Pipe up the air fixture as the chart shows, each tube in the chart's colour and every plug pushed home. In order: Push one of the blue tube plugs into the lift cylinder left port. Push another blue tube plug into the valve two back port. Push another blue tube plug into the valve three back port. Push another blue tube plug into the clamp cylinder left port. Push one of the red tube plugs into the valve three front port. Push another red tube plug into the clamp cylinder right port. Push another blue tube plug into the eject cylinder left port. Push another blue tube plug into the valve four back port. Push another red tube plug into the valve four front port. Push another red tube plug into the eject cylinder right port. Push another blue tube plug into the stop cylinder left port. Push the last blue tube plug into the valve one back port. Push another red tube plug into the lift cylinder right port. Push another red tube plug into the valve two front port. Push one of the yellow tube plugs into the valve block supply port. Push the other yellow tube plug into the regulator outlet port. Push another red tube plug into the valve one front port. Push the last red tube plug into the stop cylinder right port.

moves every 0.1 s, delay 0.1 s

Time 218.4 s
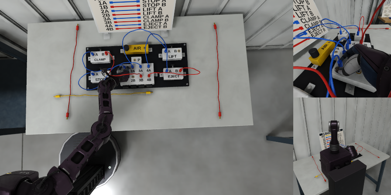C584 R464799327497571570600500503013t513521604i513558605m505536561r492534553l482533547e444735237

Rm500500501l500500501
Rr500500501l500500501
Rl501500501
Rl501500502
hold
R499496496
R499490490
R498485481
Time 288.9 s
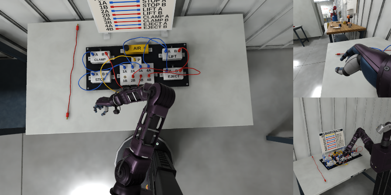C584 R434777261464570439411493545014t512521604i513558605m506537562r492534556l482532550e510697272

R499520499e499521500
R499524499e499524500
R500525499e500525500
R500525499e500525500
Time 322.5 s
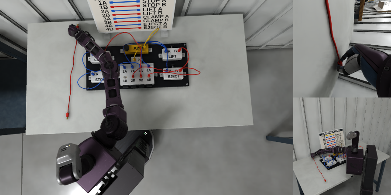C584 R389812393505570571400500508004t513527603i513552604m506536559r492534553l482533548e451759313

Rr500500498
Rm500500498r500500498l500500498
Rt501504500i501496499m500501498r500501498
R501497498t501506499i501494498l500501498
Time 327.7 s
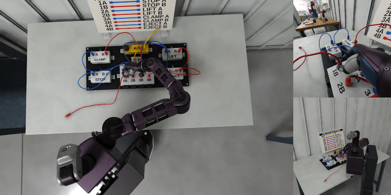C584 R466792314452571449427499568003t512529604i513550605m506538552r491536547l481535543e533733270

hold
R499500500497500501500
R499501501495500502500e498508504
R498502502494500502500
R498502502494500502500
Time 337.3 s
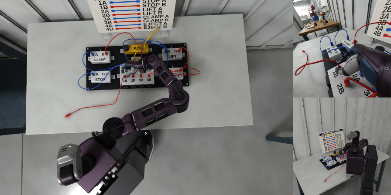C584 R467789317449565443427502568014t513521604i513558605m505537562r492534556l482533550e533735271

R507458508
R505449507
R504443506
R503441505
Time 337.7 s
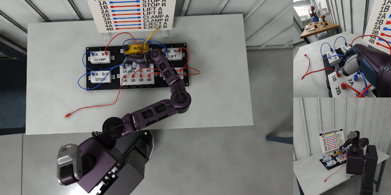C584 R470772320449565443427502568014t513521604i513558605m505537562r492534556l482533550e534730269

R502443503
R500449502
R499460501
R498473501
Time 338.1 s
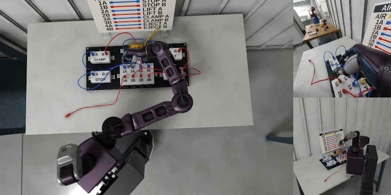C584 R471752321449565443427502568014t513521604i513558605m505537562r492534556l482533550e534726269

R498486500
hold
hold
hold
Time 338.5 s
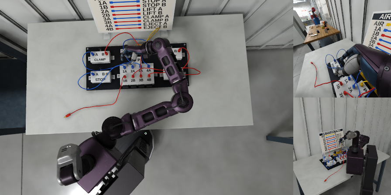C584 R471746321449565443427502568014t513521604i513558605m505537562r492534556l482533550e533725269

B500501500
B497506500
B492516500
B486528500
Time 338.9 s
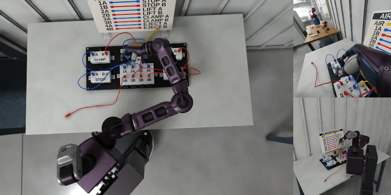C584 R471747320449564443427503568014t513521604i513558605m505537562r492534556l482533550e533725266

B480539499
B475549499
B472556499
B471559500
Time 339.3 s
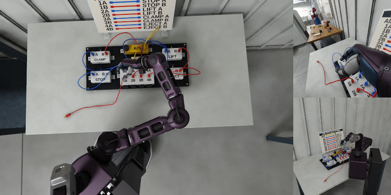C584 R465746298449564443427502568014t513521604i513558605m505537562r492534556l482533550e527725246

B471559500
B471558499
B473554499
B476548499
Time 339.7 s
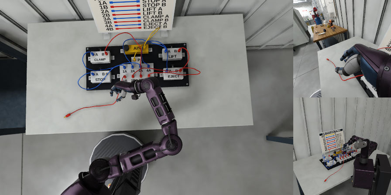C584 R457746272449564443427502568014t513521604i513558605m505537562r492534556l482533550e519725220

B481540500
B486529500
R499501503 B491517500
hold
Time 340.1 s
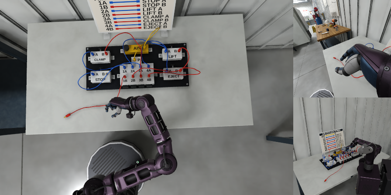C584 R453746258449565443427502568014t513521604i513558605m505537562r492534556l482533550e515725207

hold
hold
hold
hold
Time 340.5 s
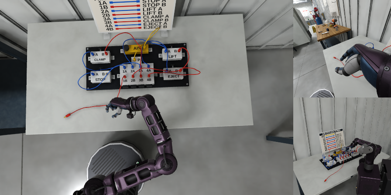C584 R454747259449564443427502568014t513521604i513558605m505537562r492534556l482533550e515725206

hold
hold
hold
hold
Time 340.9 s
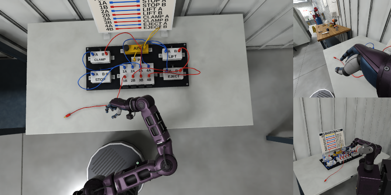C584 R454746259449564443427502568014t513521604i513558605m505537562r492534556l482533550e515725206

hold
R490506500501501499500
R479513502501503499500
R465524503502505498500
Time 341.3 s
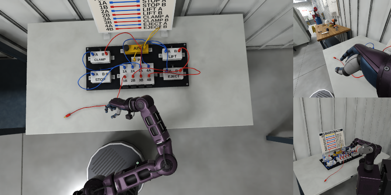C584 R451749259449565444428502569014t513521604i513558605m505537562r492534556l482533550e515725207

R454532505502506497500
R447537505503507497500
R442540506504508497500
R442540506504509497500
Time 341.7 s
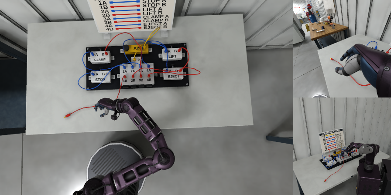C584 R432762261447569451434503575014t513521604i513558605m505537562r492534556l482533550e512725214

R441541505504509496500
R442540506504509496500
R443540506504508496500
R449537504504507497500
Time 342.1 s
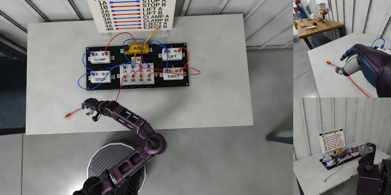C584 R411777264446574460442502582014t513521604i513558605m505537562r492534556l482533550e502725229

R455533502503507498500
R459533502503506499500
R462539501503505499500
R467544501502504499500
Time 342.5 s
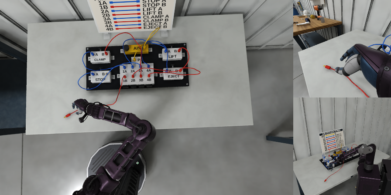C584 R395791265445576466448501586014t513521604i513558605m505537562r492534556l482533550e490733240

R477539499
R488528499
R496515498
hold
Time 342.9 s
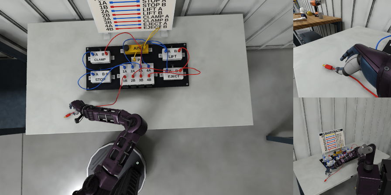C584 R389803265444576467450501587014t513521604i513558605m505537562r492534556l482533550e483740244

hold
hold
R494503497
R489508494500500501500
R485512491
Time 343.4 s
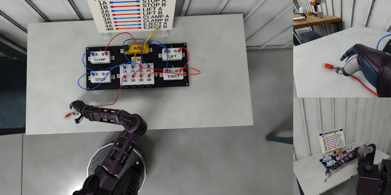C584 R388804265444577468450500587014t513521604i513558605m505537562r492534556l482533550e482742245

R485513490500501501500
R486512490500501501500
R488512491500501501500
R491512494
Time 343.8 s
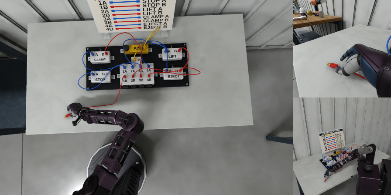C584 R383809261443576468451500587014t513521604i513558605m505537562r492534556l482533550e479748245

R494511496
R497506498
hold
hold
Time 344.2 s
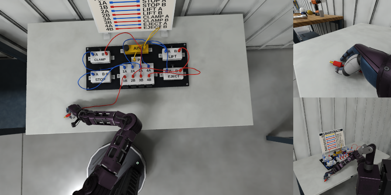C584 R381812260443575468451500587014t513521604i513558605m505537562r492534556l482533550e477751245

R499500499
hold
Rt500504500i500496500
hold
Rt500504500i500495500
Rt499504500i500495500
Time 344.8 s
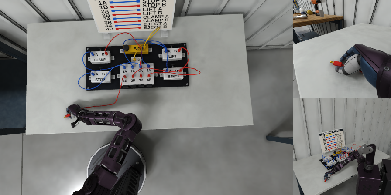C584 R380812260443575468451500587008t513525604i513554605m505537562r492534556l482533550e477751245

Rt499504500i500495500
Rt499504500i500495500
Rt499501500i500499500
Rt500506498i501493498r500500499l500500499
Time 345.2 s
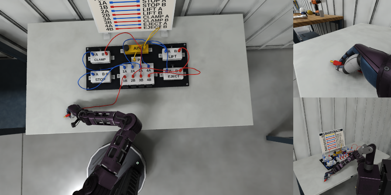C584 R380812260443575468451500587005t513527605i513551606m505537562r492534556l482533550e477751245

Rt500512496i502488495m500500497r500500497l500500498
Rt500509497i501491497l501500498
Rt500507498i501494498l501500498
Rm500500497r500500498l501500498
Rr500500498l500500498
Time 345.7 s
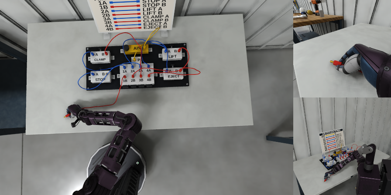C584 R380812260443575468451500587003t513527604i513550605m505537558r492533552l483533547e477751245

Rm500500497r500500498l500500498
hold
Rm500500498r500501498l500501499
hold
R500500499
hold
Rm500500499r500501499l500501499
R500500499
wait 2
R502491501t501509497i502490497r500501499
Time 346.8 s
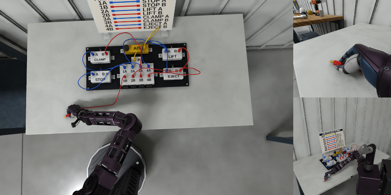C584 R381812260443575468451500587003t513528604i513550605m505537554r492535549l482535544e477751245

R504480504t501510497i502489496m500501499l500500499
R507468509504499497500t501511497r500501499
R511462513508497493500
R518456520514494487500t501513496i502488496m500500499
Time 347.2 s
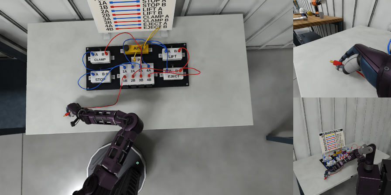C584 R383802264446579471450498587003t513528604i514549605m505538554r492536548l482535543e480743246

R523452525518492482500t501515495i502486495r499500499
R527450528521491479500t502517493i503483493
R528451530522491477500t502519492i503481491
R528452530522490477500t502521491i502478490
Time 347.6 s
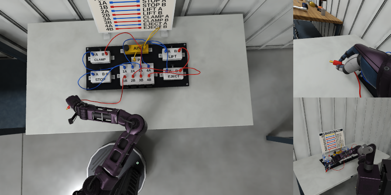C584 R394785275470595489440490579002t513529604i517549605m506538553r491536547l481535543e486734244

R528451532522490477500t503523490i501476488
R529452532523490477500t504523490
R530457534523491477500t505523490
R534472537523491477500
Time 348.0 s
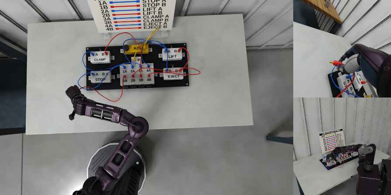C584 R406767288499599516427489568002t512529604i514549605m506538553r491536547l481535543e487730243

R539487542523491477500
R542498546523491477500
R543503546523491478500
R541509544523491478500
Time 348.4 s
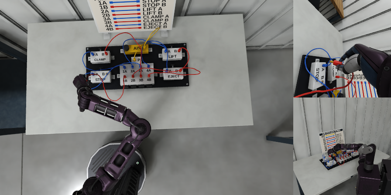C584 R422764306523587544417494556002t513529604i514549605m506538553r491536547l481535543e490729241

R539515541522492479500
R528524530517494484500
R517532519511496489500
R506537507505497495500
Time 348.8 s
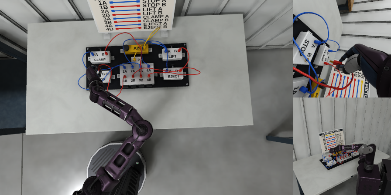C584 R435771319536567564412501548002t514529604i514549605m506538553r491536547l481535543e491730240

R501537502t504520492i503480491
R500533499t503513496i501487495
R499529498t502510497i501490496
R499525498
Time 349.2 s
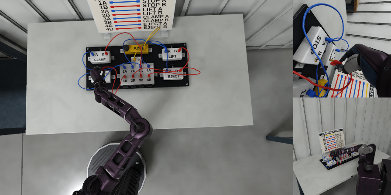C584 R436784320536566566412502547003t516528604i513549605m506538553r491536547l481535543e490732241

R500521498
R502514497t500511497
R503507495
R505502494
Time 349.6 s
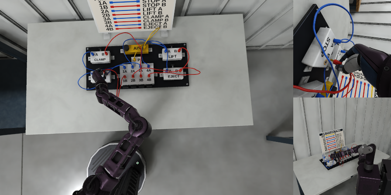C584 R436791319536566566412502547003t516528604i513550605m506538553r491536547l481535543e489733241

R505500494
hold
R501500498t498511496i502489496
hold
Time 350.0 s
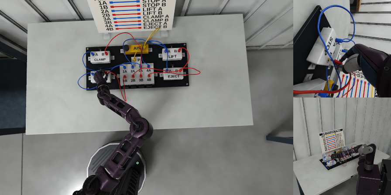C584 R438791318536566566412502547003t515528604i513550605m506538553r491536547l481535543e490733240

hold
hold
hold
hold
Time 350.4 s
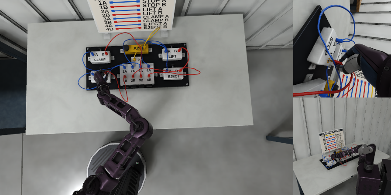C584 R438791318536566566412502547003t514528604i513550605m506538553r491536547l481535543e490733240

R499499499
hold
hold
hold
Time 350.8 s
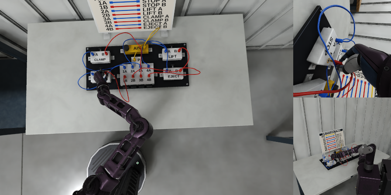C584 R438791318536566566412502547003t514528604i513550605m506538553r491536547l481535543e490733240

hold
R499501499502500496500
R499503500503500493500
R499504500503500494500
R500504500
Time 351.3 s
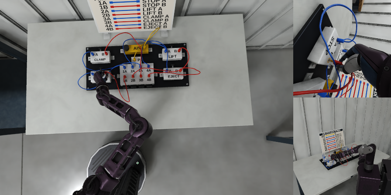C584 R438792318540562568412506547003t514528604i513550605m506538553r491536547l481535543e489734241

R500504499
R499505499
R499504499
hold
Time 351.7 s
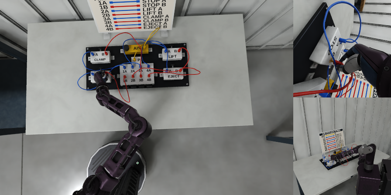C584 R438793318540562568412506547003t514528604i513550605m506538553r491536547l481535543e489734242

hold
hold
R500502499
R500504499
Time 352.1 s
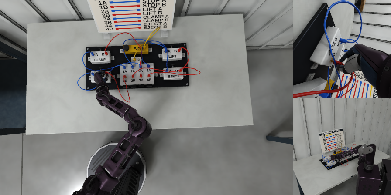C584 R438794318540561568412506547003t514528604i513550605m506538553r491536547l481535543e489734242

R499505499t500512496i502487496
R500505500t501515495i503485494
R500505500t502517494i503482493
R500505500t503519493i504480492
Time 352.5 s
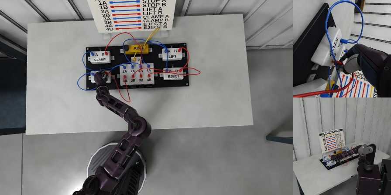C584 R438795318540561568412506547003t512529604i513550605m506538553r491536547l481535543e488735242

R500504499t502521491i504478490
R500505499t503524490i505476489
R501506499i505476488
R501508499
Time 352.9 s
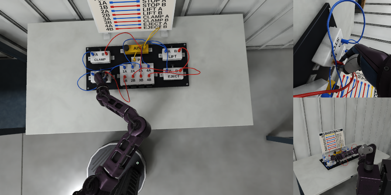C584 R437795318540561568412505547002t511529604i513550605m506538553r491536547l481535543e488735242

R501509499i505475488
R501510499
R502511499
R502512500
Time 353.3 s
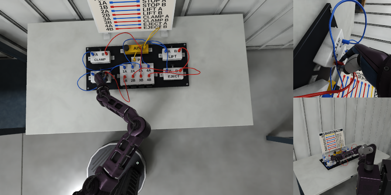C584 R437797318540561569412505547002t509529604i513550605m506538553r491536547l481535543e488736242

R502512500
R502511500
hold
hold
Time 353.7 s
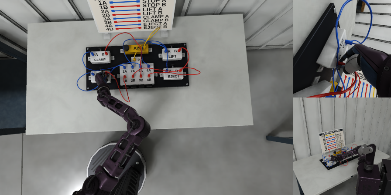C584 R438799318540561568412505547002t509529604i513550605m506538553r491536547l481535543e487736242

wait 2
R501502500
R500500500
R500498500
R500498500
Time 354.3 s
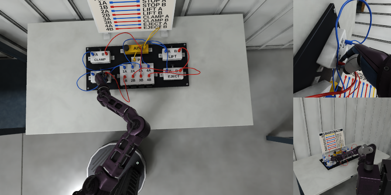C584 R438799318540561568412506547002t510529604i513550605m506538553r491536547l481535543e487736242

Rt504517493i503482492m500500502r500500501l500500501
R500499500t503503499i501497498m500499504r500500503l500499503
Rt502493500i500507500m500498507r501497506l501498506
Rt501492500i499508500m500499507r501498506
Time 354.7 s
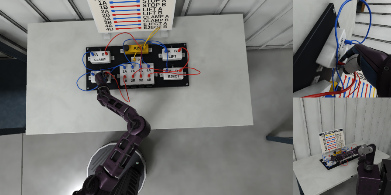C584 R438798318540562568412506547004t512528604i513551605m506537556r491536549l481534545e487736242

Rt501492500i499508500
Rt500496500i499504500r500500502
Rt500499500i500501500m500500501r500500502l500500501
Ri500499500
